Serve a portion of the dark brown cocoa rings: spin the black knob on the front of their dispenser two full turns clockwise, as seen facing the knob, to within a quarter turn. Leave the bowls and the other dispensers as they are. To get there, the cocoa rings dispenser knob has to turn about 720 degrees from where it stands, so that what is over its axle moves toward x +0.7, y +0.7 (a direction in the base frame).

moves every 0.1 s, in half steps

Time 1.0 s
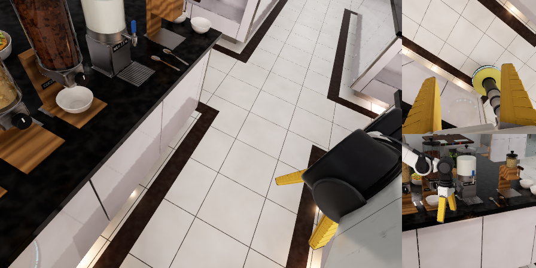C552 R574613290500600500532500405111e493505231

R500500500500500500460
R496500505502498501460
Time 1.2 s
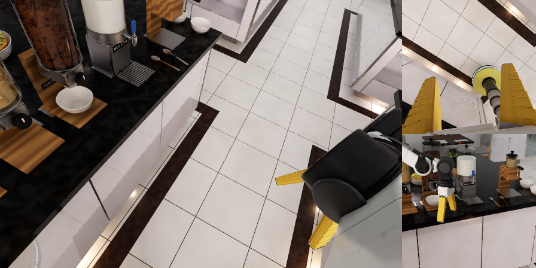C552 R574613290500600500532500405111e493505231

R488502513503494503460
R473506527509488505500
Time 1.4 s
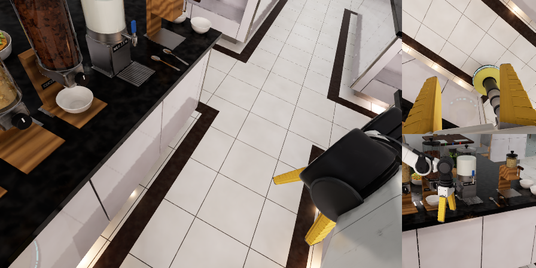C552 R572613291499600502535502406097e493505231

R457510543514482509460
R436512562521474513475
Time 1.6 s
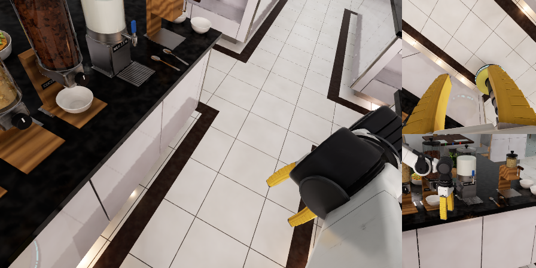C552 R566614297495600507542509410071e492504232

R421514578529466515500
R409514588532460517500
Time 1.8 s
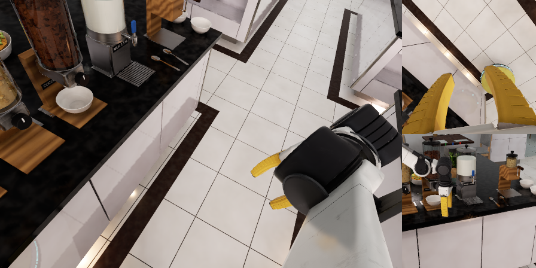C552 R557616305488598517553521418061e491504233

R404514591534460517500
R403512593534460517500
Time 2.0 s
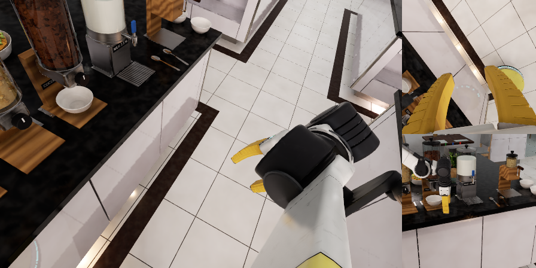C552 R547618315479594526562533429061e490505235

R404512591537460516500
R402510590537460516500
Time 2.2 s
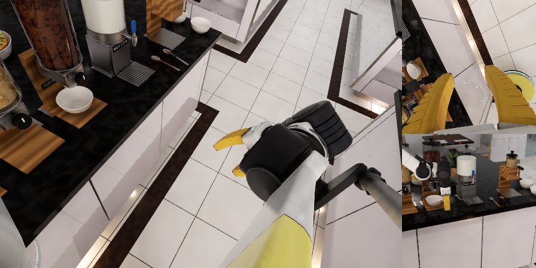C552 R537619325470589534570545444061e490506238

R402510589537462514500
R400510590539462515500
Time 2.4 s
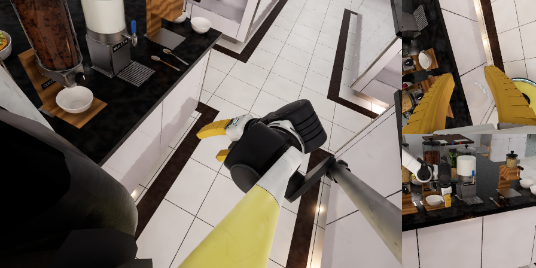C552 R526620334461583540574554461061e491508241

R403508587539462515500
R399508587540462513500
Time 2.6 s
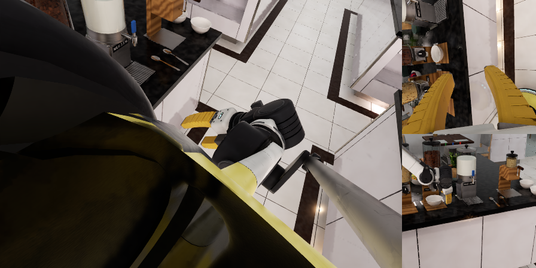C552 R516621344451575545576562480061e492511246

R399508585543464511500
R400506584543466511500
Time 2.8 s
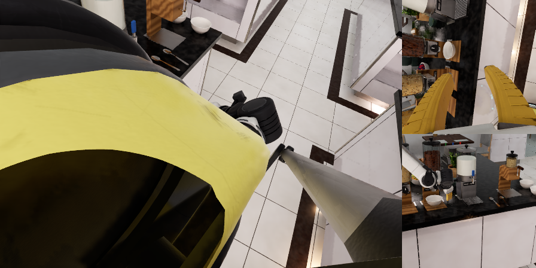C552 R505622352443566549575566499061e492515252

R400506584543468511500
R398508583543468510500
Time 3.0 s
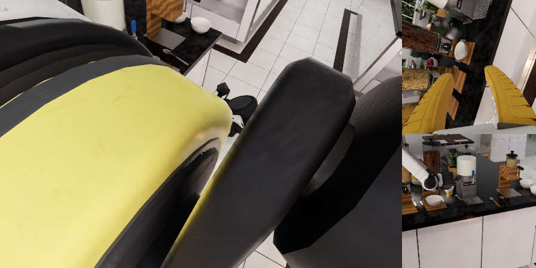C552 R494622361435556551572567518061e492519258

R396508582545470510500
R397508578545472510500
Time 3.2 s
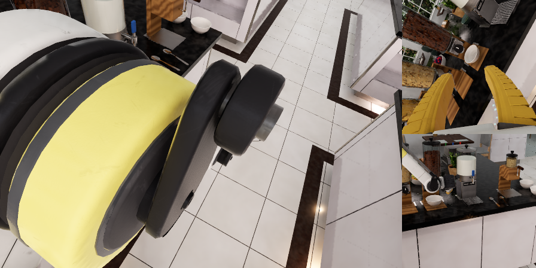C552 R483623370427546551566565536061e491525265

R398508577548474509500
R398508577548476509500
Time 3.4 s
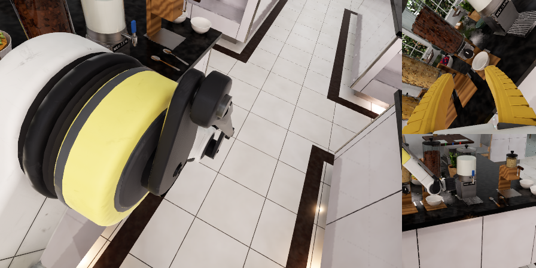C552 R472624378421535551560559553061e490532272

R393508579549478509500
R393510577549480511500
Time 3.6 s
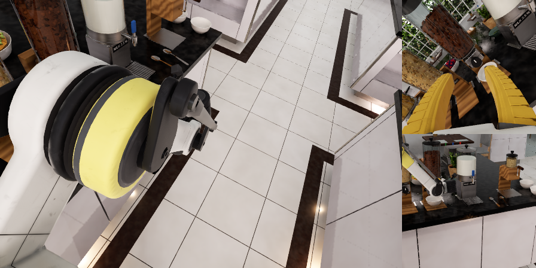C552 R461625387416523549553551568061e487540279

R395510572549484511500
R404508564545488510500
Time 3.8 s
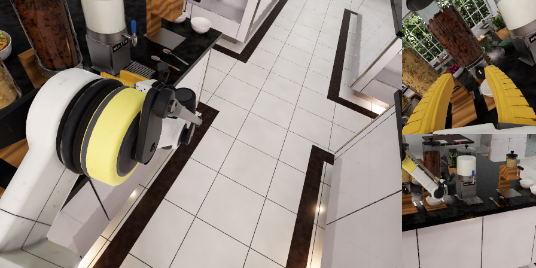C552 R449626394412512546547540579061e483550286

R421508550537492508500
R444506537528496505500
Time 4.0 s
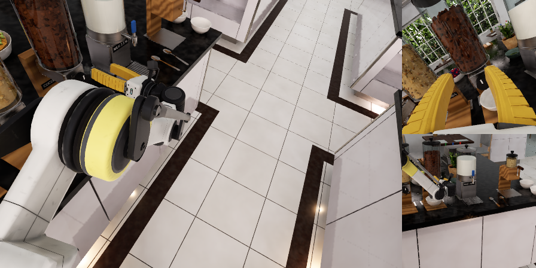C552 R442627399411504545544531585061e479558290

R463502524518498504500
R481500513510500503500
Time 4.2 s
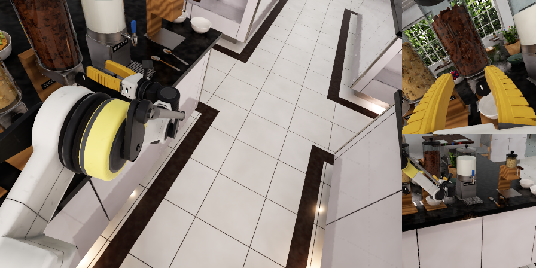C552 R438627401410501544543527586061e477562291

hold
hold
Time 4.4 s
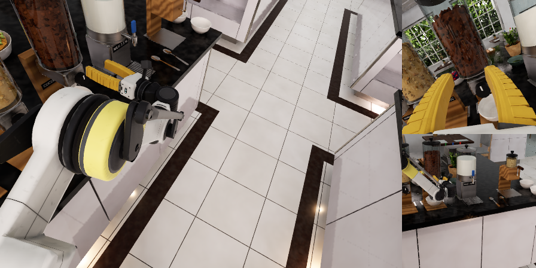C552 R438627401410500544543526587061e477563292

hold
R500506500
R500518500e500518500
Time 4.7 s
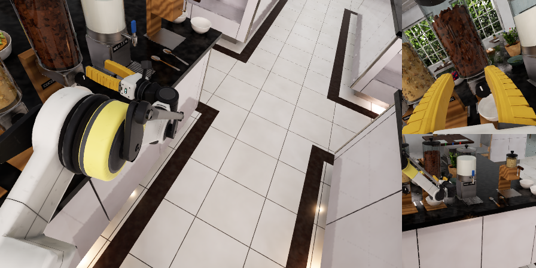C552 R438627401410500545543526586061e477563292

R500534500e500534500
R500546500e500546500
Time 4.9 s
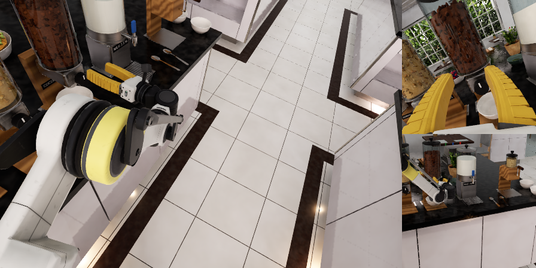C552 R438631401410500545543526586061e477567292

R500554500e501552503
R500554500e501552503
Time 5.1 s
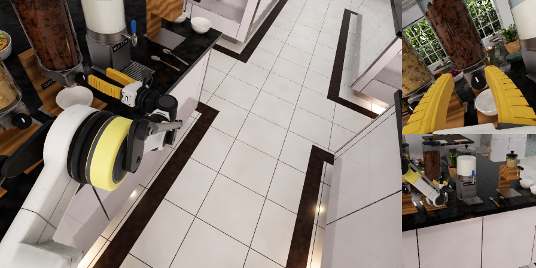C552 R438637401410500545543526586061e477572292

R500544500e500544500
R500540500e500540500
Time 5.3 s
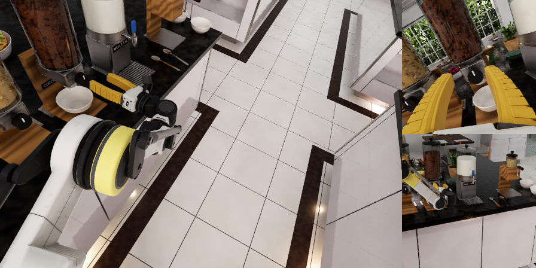C552 R438642401410500545543526586061e477577292

R500542500e500544500
R500538500e501540498
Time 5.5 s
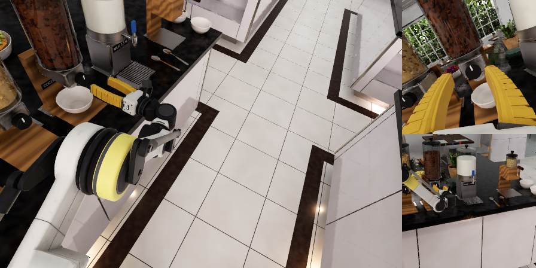C552 R438646401410500545543526586061e477582292

R500526500e499528497
hold
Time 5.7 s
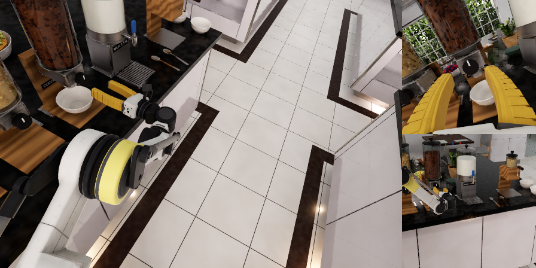C552 R438649401410500545543526586061e477585292

R500500500
hold
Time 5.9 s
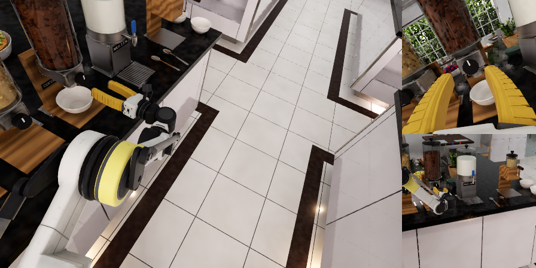C552 R438649401410500545543526586061e477585292

hold
hold
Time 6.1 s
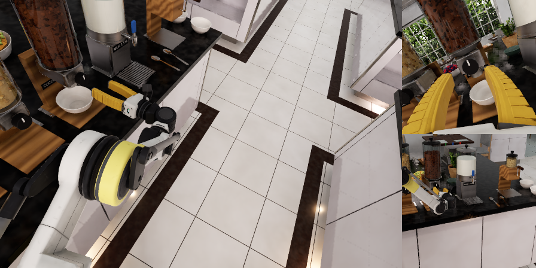C552 R438649401410500545543526586061e477585292

R483504507
R465506518
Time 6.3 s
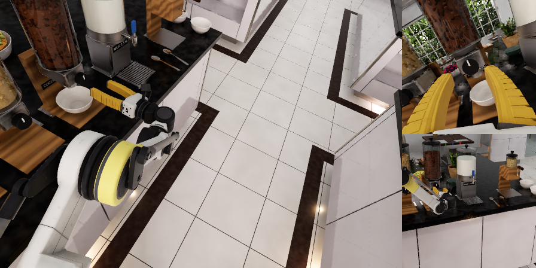C552 R436650402410500544543526587061e476586292

R448510525
R442510530500500500500
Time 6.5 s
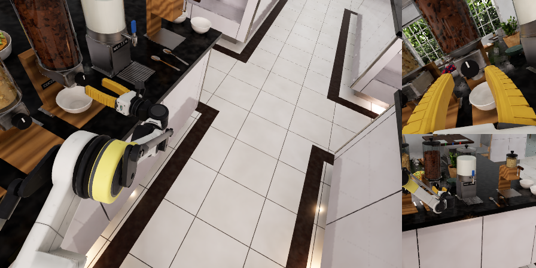C552 R430651405410500544543526587061e473588293

R440508529
R445506527
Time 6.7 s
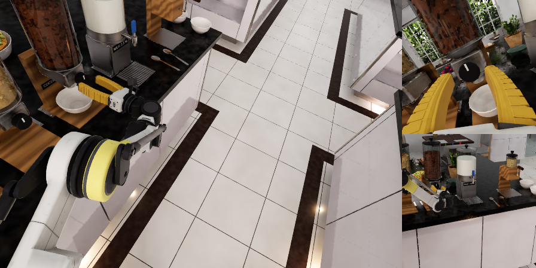C552 R424652408410500544542526587061e470590294

R458504520
R467500517500500500480
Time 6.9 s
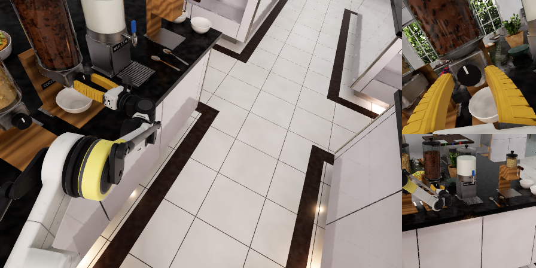C552 R419652411410500544542526587061e467592295

R478500510
R486500506
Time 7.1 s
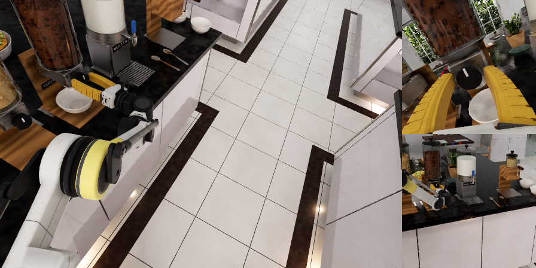C552 R417652411410500544542526587049e466593295

R492500504
R496500501500500500490
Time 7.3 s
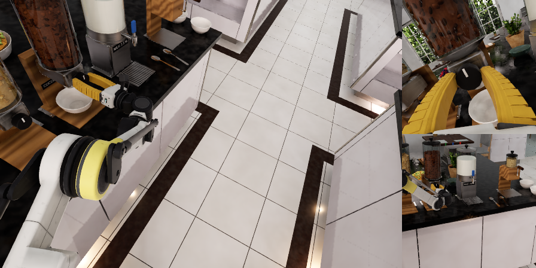C552 R417652412410500544542526587045e466593295

hold
hold
